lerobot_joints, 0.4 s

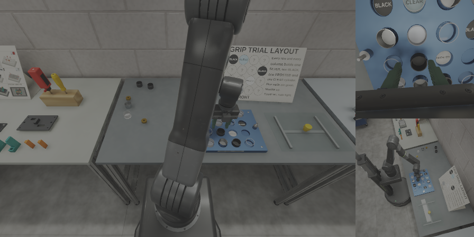R joints 22 33 108 0 40 -22, 392 -203 68, 0 0 -100, 0 -100 0, 52. Torso joints 452. Base. Head 0 49. Camera -91 -1 670, 66 0 -75, 0 -100 0
{"j1.pos": 21.7, "j2.pos": 32.8, "j3.pos": 107.6, "j4.pos": -0.1, "j5.pos": 39.5, "j6.pos": -21.5, "grip.pos": 47, "t1.pos": 451.5, "forward.pos": 0.0, "left.pos": 0.0, "turn_left.pos": 0.0, "pan.pos": 0.0, "tilt.pos": 48.8}

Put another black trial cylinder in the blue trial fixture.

{"j1.pos": 9.7, "j2.pos": 33.3, "j3.pos": 101.3, "j4.pos": -0.1, "j5.pos": 45.4, "j6.pos": -9.6, "grip.pos": 47, "t1.pos": 451.4, "forward.pos": 0.0, "left.pos": -0.1, "turn_left.pos": 0.0, "pan.pos": -0.2, "tilt.pos": 48.7}
